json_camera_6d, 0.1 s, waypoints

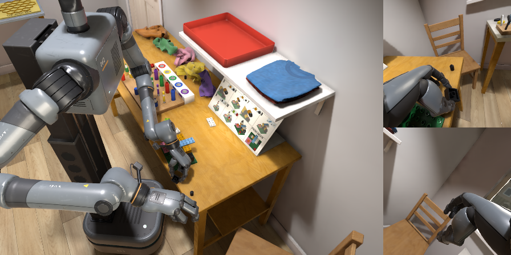R -19 252 793, 46 68 57, 86 -16 -49, 44, tips 17 16 124, 26 77 125, 6 77 125, -13 40 67. L -62 218 1214, -22 87 44, -91 -34 22, 14, tips 16 -24 123, 25 -67 124, 6 -44 67, -13 -41 59. Base. Camera 1045, 1 -69 -72
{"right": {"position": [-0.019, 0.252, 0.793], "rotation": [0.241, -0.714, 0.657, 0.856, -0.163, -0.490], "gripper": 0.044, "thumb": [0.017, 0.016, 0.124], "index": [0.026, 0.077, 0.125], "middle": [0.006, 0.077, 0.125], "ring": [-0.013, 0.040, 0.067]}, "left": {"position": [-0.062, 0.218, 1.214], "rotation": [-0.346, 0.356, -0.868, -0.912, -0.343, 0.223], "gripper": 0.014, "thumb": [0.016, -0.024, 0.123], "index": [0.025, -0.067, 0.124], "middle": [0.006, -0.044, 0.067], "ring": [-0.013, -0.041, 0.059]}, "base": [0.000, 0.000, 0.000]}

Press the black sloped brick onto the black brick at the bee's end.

{"right": {"position": [-0.020, 0.253, 0.792], "rotation": [0.242, -0.714, 0.657, 0.857, -0.159, -0.490], "gripper": 0.045, "thumb": [0.017, 0.015, 0.124], "index": [0.027, 0.077, 0.125], "middle": [0.006, 0.077, 0.125], "ring": [-0.013, 0.041, 0.066]}, "left": {"position": [-0.062, 0.218, 1.214], "rotation": [-0.346, 0.356, -0.868, -0.912, -0.343, 0.223], "gripper": 0.001, "thumb": [0.018, -0.034, 0.121], "index": [0.024, -0.058, 0.122], "middle": [0.006, -0.044, 0.065], "ring": [-0.013, -0.041, 0.057]}, "base": [0.000, 0.000, 0.001]}
